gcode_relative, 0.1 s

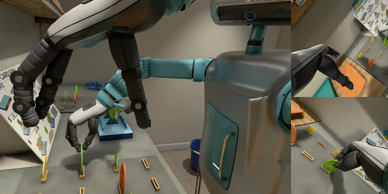R 541 11 103, 6 2 -100, 96 27 6, 0, tips 15 39 124, 24 54 126, 6 55 125. L 450 288 317, 0 0 -100, -100 0 0, 96, tips 15 12 123, 21 -106 124, 4 -106 125. Base. Camera 404 482 399, -6 -96 -28, -99 4 9

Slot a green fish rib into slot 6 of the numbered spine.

T1 G91 G1 X0.1 Y-0.1 Z7.4 A-0.2 B0.2 C0.2 S0.0
